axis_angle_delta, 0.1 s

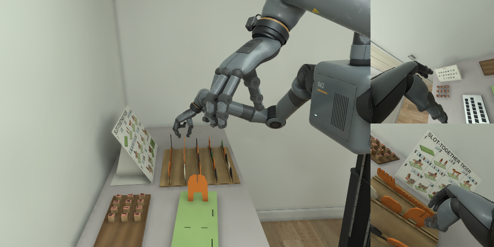R 568 -514 149, 4 -1 -100, 99 -10 4, 27, tips 17 25 124, 25 68 125, 6 68 125, -13 40 67. L 539 333 533, 0 0 -100, -91 -42 0, 96, tips 17 13 122, 29 -106 123, 6 -107 125, -18 -107 121. Base. Camera 686 844 701, -9 -94 -34, -99 11 -4

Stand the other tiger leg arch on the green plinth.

right position: 0.0 0.1 -2.8; rotation: 0.41 0.91 0.04 0.4; thumb: 0.0 0.0 0.0; index: 0.0 0.1 0.0; middle: 0.0 0.0 0.0; ring: 0.0 0.0 0.0
left position: 0.0 0.0 0.0
